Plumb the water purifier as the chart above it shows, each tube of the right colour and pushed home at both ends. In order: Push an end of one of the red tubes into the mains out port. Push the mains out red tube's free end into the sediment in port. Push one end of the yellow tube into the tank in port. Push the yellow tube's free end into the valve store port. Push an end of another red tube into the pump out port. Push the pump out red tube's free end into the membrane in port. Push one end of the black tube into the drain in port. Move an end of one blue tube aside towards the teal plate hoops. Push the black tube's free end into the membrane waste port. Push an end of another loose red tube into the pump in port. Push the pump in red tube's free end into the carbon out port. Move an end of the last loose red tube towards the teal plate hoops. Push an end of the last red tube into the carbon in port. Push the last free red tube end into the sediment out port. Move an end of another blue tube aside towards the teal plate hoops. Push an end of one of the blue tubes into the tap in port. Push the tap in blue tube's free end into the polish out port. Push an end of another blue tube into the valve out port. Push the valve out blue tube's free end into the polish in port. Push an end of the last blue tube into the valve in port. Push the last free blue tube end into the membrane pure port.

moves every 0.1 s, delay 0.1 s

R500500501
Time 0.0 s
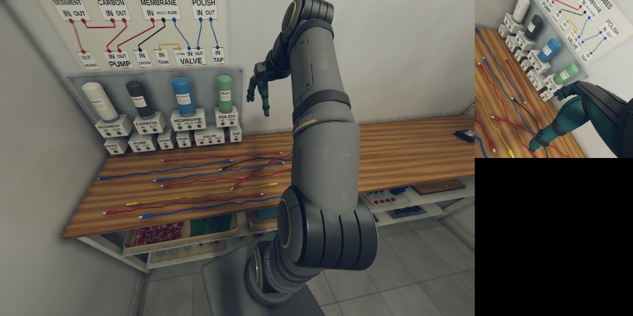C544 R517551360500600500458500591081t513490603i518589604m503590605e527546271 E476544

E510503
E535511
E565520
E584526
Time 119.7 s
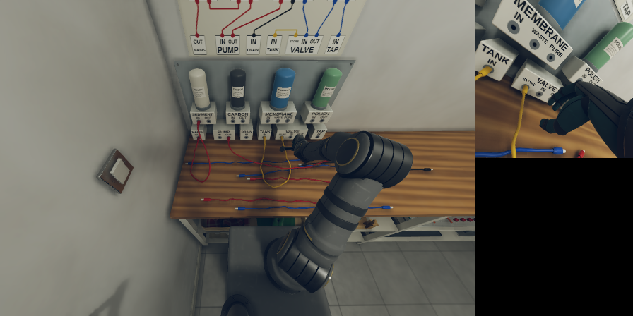C552 R577649388503594535536466587027t513520604i520559605m505559605e563556295 E500552

R547510499494483487500
R547511500494484487500
R547511500494484487500
R546511499494484487500
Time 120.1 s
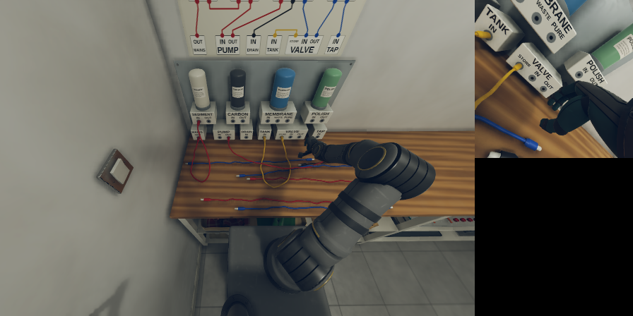C552 R594653388512595529511469595027t513520604i520559605m505559605e576562293 E500552

R547511499493484487500
R547512499494483487500
R547513499495483487500
R546516497497484488500e537557477
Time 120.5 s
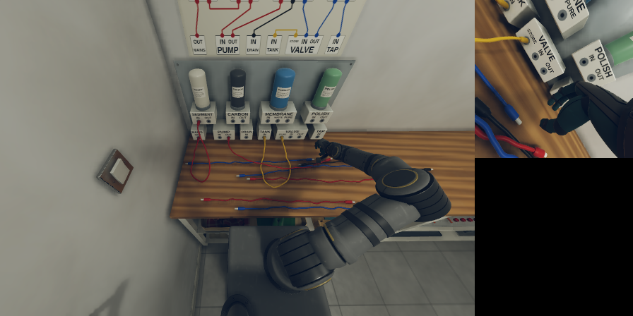C552 R612658388522594525486478596027t513520604i520559605m505559605e592575287 E500552

R543518496500485490500e529560480
R534518496502487493500e520555483
R524515496503490495500e513546487
R512509498e506527494
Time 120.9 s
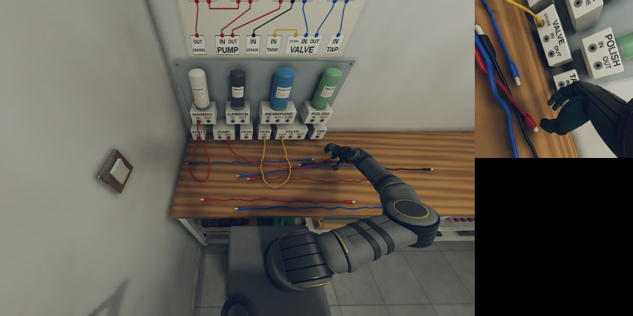C552 R627664386528591529466481592027t513520604i520559605m505559605e604596279 E500552

Re502511497
R500501501
hold
hold
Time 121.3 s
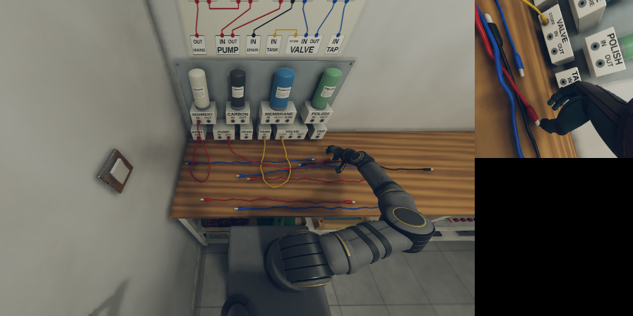C552 R630666386529591531463480591027t513520604i520559605m505559605e606603277 E500552

hold
hold
hold
R499500501
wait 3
R498501500497500499500t500504500i500496500m500496500
R496503500493500497500
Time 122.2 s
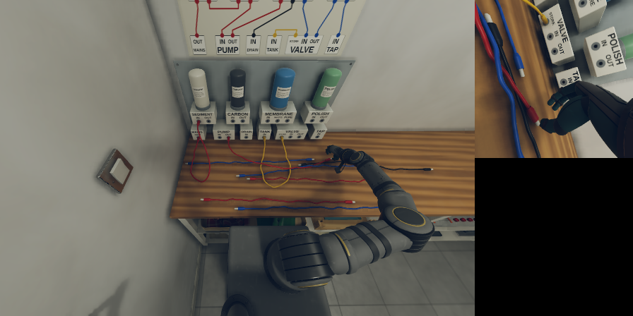C552 R629666386529591531463481591027t513520604i520559605m505559605e605603278 E500552

R494506500489500496500
R494507500487501495500t501511497i499495498m500495498
R494509500487502495500t500500501i500499500m500499500
R495509501489501495500t500507498i500496499m500496499
